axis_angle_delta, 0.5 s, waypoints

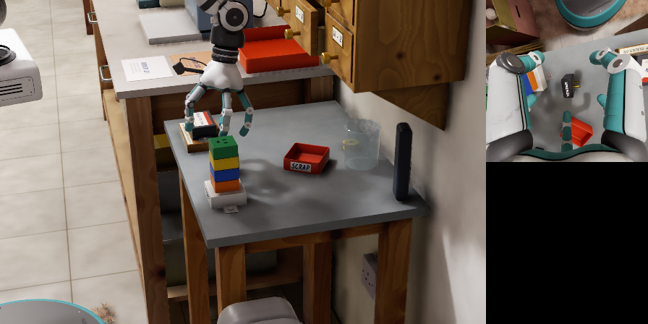R 515 -233 115, -26 -12 -96, 94 21 -28, 118, tips 0 -67 147, 63 -20 147, 40 55 147, -40 54 147, -64 -21 147. Base. Camera -78 -1810 872, 35 82 -45, 92 -40 -3

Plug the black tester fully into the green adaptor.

position: 1.2 0.3 0.0; rotation: 0.51 -0.25 -0.83 36.5; gripper: 11.8; thumb: 0.0 0.0 0.0; index: 0.0 0.0 0.0; middle: 0.0 0.0 0.0; ring: 0.0 0.0 0.0; little: 0.0 0.0 0.0
base: 0.0 0.0 0.0
